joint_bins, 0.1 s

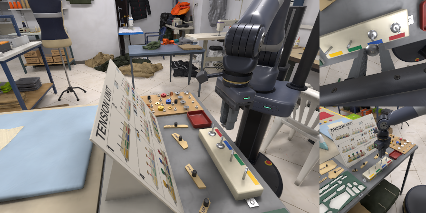R joints -5 43 69 0 69 44, 584 49 123, -1 0 -100, -62 -78 1, 25. Torso joints 520. Base. Camera 1023 185 419, -64 -58 -50, -66 75 -2

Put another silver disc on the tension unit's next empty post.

125 133 119 128 133 131 44 128 128 128 128
